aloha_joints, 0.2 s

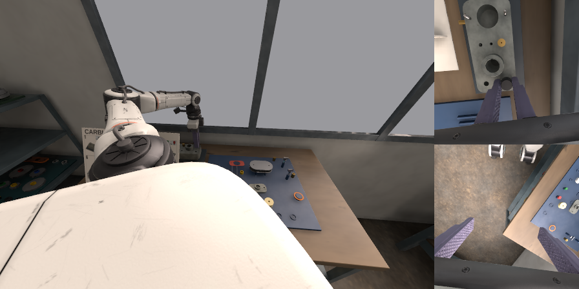R joints 132 5 -104 68 132 -97 61, 441 4 423, 0 0 -100, 0 100 0, 128. L joints 94 106 -109 72 94 -76 -57, 216 725 86, 0 0 -100, 38 92 0, 22. Torso joints 383. Base. Head 70 38. Camera 100 81 585, 27 74 -61, 94 -34 0
[1.646, 1.843, -1.894, 1.250, 1.633, -1.324, -0.988, 0.17, 2.304, 0.082, -1.823, 1.195, 2.311, -1.692, 1.064, 1.00, 0.383, 0.000, 0.000, 0.000, 1.220, 0.662]

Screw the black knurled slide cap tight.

[1.630, 1.841, -1.885, 1.249, 1.640, -1.320, -1.342, 0.25, 2.304, 0.082, -1.823, 1.195, 2.311, -1.692, 1.064, 1.00, 0.383, 0.000, 0.000, 0.000, 1.219, 0.662]
